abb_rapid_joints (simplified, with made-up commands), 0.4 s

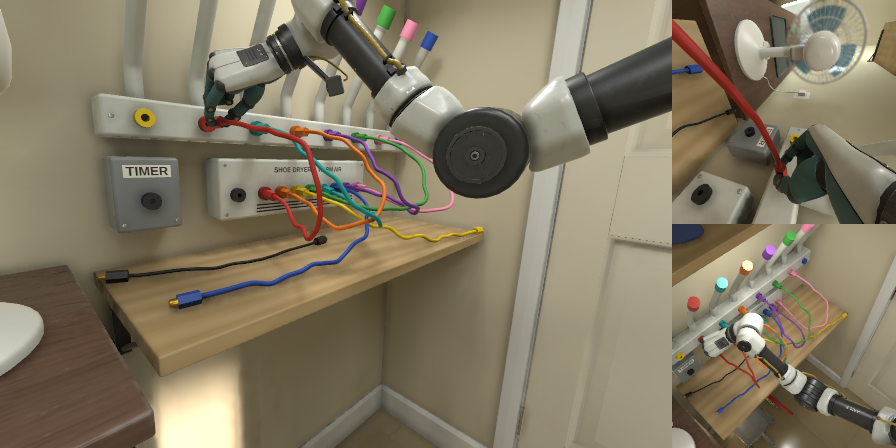R joints 64 14 79 34 -82 -81, 737 -291 1034, 71 -27 -66, 36 93 0, 3, tips 14 35 124, 16 60 125, 7 45 63, -10 43 56, -22 42 51. Torso joints 255. Base. Camera 342 155 979, 37 -91 -20, -92 -38 3
MoveAbsJ [63.7,13.6,79.2,34.2,-82.2,-81.4], v10, fine, tool0;
g_MoveTo 2.9;
Set_thumb [13.5,34.8,124.1];
Set_index [15.6,60.0,125.1];
Set_middle [6.7,45.2,62.7];
Set_ring [-10.1,43.0,55.8];
Set_little [-22.1,42.0,50.8];
Set_torso [255.3];
Set_base [0.0,0.0,0.0];

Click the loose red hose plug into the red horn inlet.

MoveAbsJ [65.0,13.0,76.5,33.0,-81.4,-81.2], v30, fine, tool0;
g_MoveTo 0.0;
Set_thumb [21.5,70.7,106.2];
Set_index [22.8,26.4,107.2];
Set_middle [6.7,44.4,63.4];
Set_ring [-10.2,43.2,55.6];
Set_little [-21.7,42.1,50.7];
Set_base [-0.1,-0.1,0.0];
